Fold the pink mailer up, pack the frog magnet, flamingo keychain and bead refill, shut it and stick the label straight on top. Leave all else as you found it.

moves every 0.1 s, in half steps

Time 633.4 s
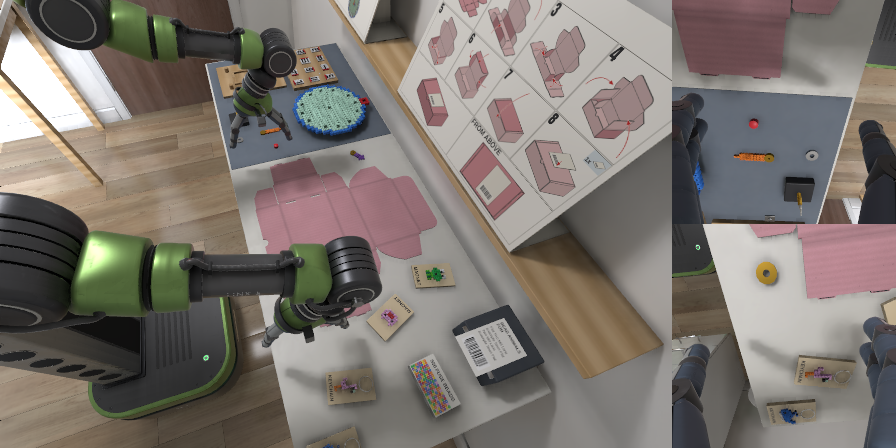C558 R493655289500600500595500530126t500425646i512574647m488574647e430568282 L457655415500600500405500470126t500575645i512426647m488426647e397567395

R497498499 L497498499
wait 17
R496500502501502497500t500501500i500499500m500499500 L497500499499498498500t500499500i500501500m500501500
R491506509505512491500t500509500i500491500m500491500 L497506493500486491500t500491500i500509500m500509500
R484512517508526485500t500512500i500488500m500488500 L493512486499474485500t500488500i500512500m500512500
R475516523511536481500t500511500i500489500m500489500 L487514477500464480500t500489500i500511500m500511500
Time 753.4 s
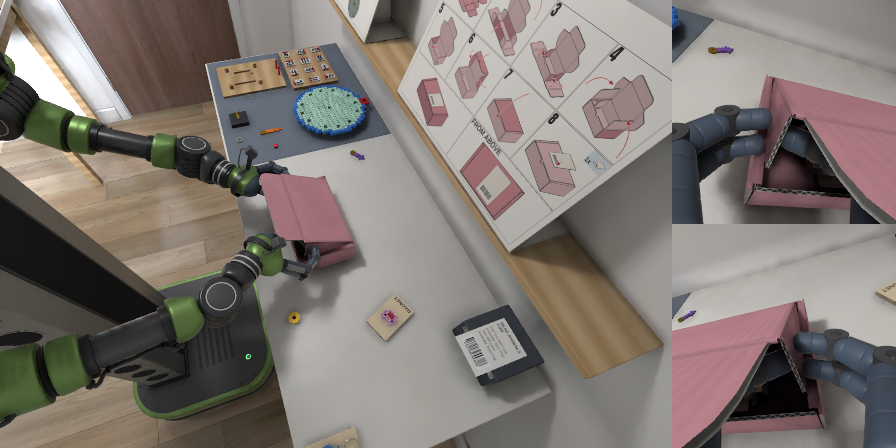C558 R495658336583538541536519409001t500499626i512515631m488521630e390604254 L480658378590538522531480407009t500505627i512482630m488477629e347604379

Rt500501499 Lt500529502i500481507m500481515
Ri500498499 Lt500536513i500479516m500479516
Rm500501500 Lt500522515i500484514m500480512
Rt500502500 Lt500514513i500493507m500491505
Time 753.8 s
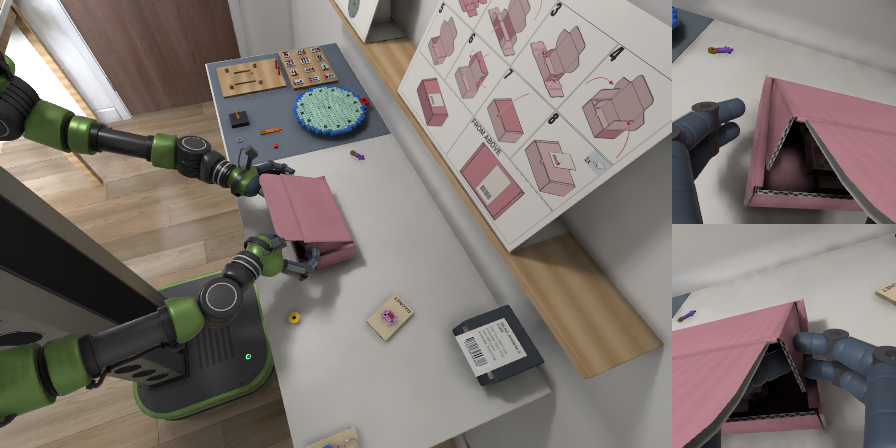C558 R495658336583538541536519409002t500499626i512515631m488521630e390604255 L480658378590538521530480407068t500541640i512459645m488452646e347604379

Ri500499500 Li500497502m500498502
Lm500504500
Lm500506499
Ri500498500m500499500
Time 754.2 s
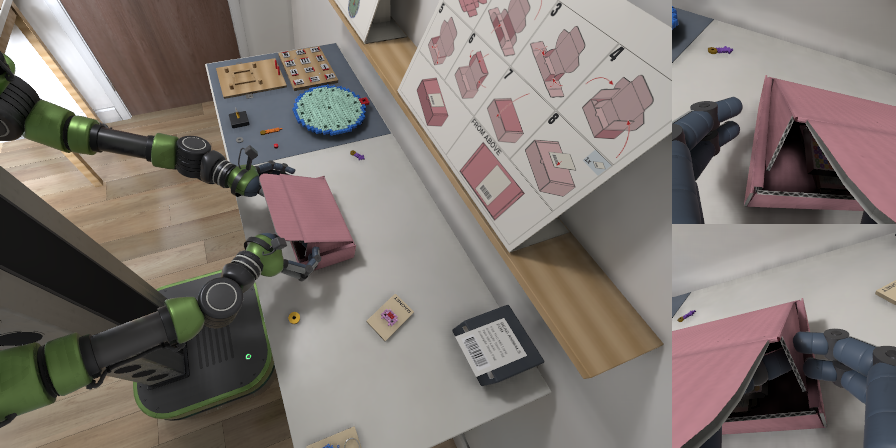C558 R495658336583538541536519409002t500499627i512515631m488522630e390604255 L480658378590538521530480407071t500544644i512457646m488455646e347604379

L497500499m500503499
L495498498
L482492495
L465486492
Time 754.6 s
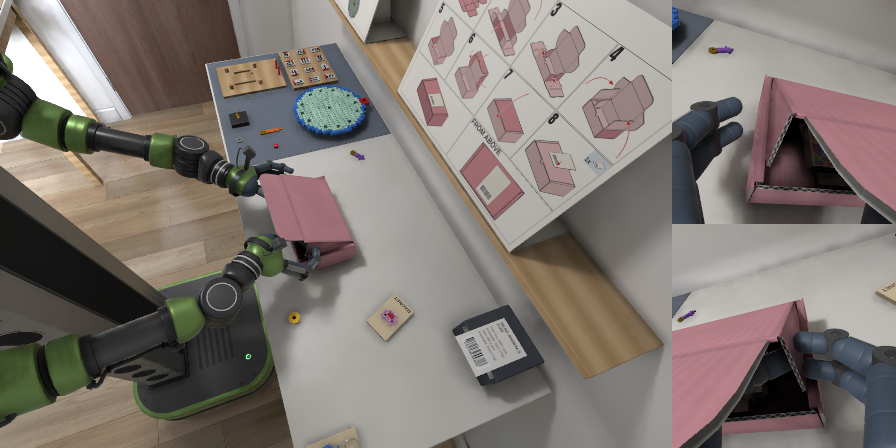C558 R495658336583538541536519409001t500499627i512515631m488521630e390604255 L479657378590538521530481407070t500544644i512457646m488457645e346603379

L442478485502504504500
L424470479505508511500
L418462472507516519500
L420454471508520527500
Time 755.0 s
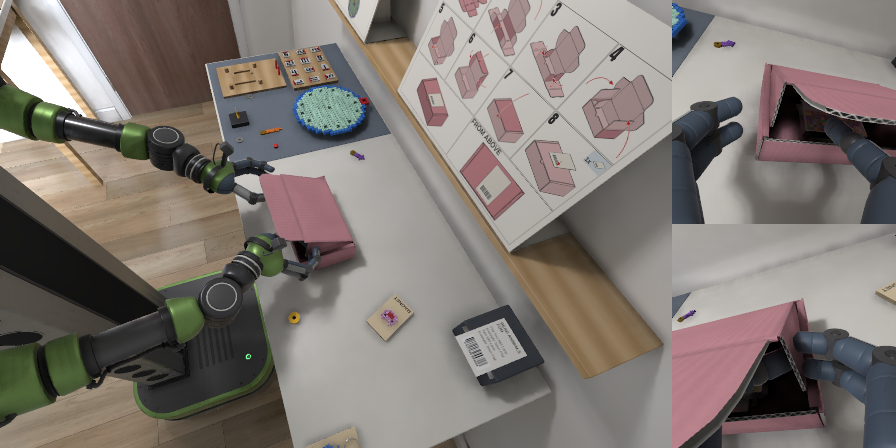C558 R495658336583538541536519409001t500499627i512515631m488521630e390604255 L466652374588544517526485405070t500544644i512457646m488457645e335597381

Rt500501500 L434448472507522534500
L448440474506522537500
L470434479505518539500
L494432483502516541500
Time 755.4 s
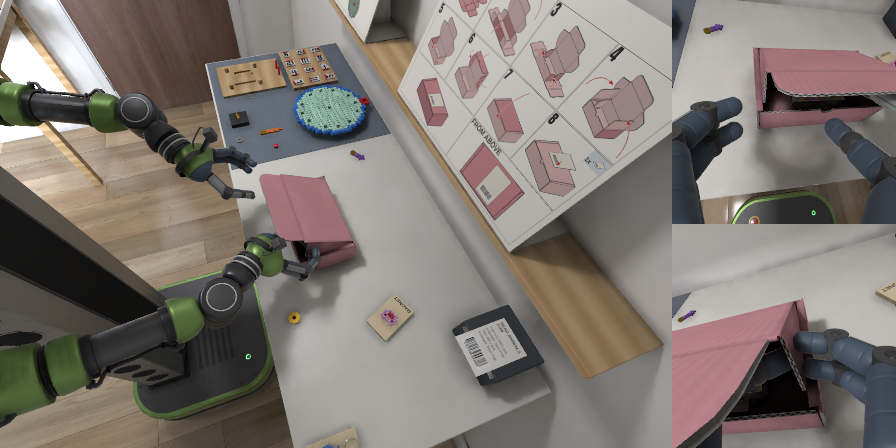C558 R495658336583538541536519409002t500499628i512515632m488521630e390604255 L457642369578562508516493401070t500544644i512457646m488457645e327591379

L524436489501512544500
L549446492499508545500
L574464492499504545500
L592480488497500546500
